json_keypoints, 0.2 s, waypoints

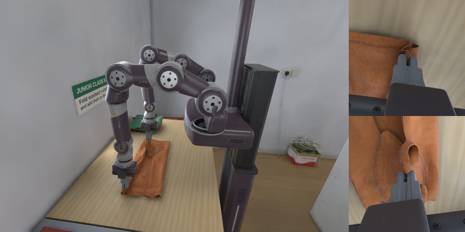R 370 -113 89, 6 2 -100, 100 3 6, 3. L 404 205 42, 7 0 -100, 100 3 7, 4. Base. Camera 133 761 647, 9 -91 -40, -99 -10 2
{"right": {"points": [363.1, -115.2, 209.2, 358.4, -113.8, 88.8, 381.8, -113.0, 90.2]}, "left": {"points": [395.6, 204.9, 161.4, 415.8, 205.7, 42.6, 392.0, 204.9, 40.9]}, "base": [0.0, 0.0, 0.000]}

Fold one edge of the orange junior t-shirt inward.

{"right": {"points": [344.7, -115.8, 193.4, 342.3, -113.7, 73.0, 363.5, -113.0, 74.5]}, "left": {"points": [391.3, 204.8, 157.5, 410.7, 205.4, 38.6, 389.9, 204.7, 37.0]}, "base": [-0.1, 0.0, 0.000]}
